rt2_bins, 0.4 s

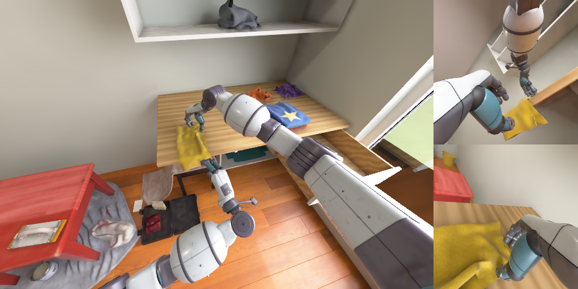R 880 121 823, 2 3 -100, 59 80 4, 60, tips 21 18 153, 30 98 155, 6 98 155. L 600 36 806, 75 54 -38, -32 -21 -93, 46, tips 22 -25 153, 30 -91 154, 6 -91 154. Base. Head 0 46. Camera 228 0 1350, 69 0 -72, 0 -100 0

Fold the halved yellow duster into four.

0 128 128 134 132 126 128 106 128 124 128 128 132 128 128 132 128 126 130 128 128 125 124 135 128 132 128 128 123 128 128 123 128 128 128 128 128 128
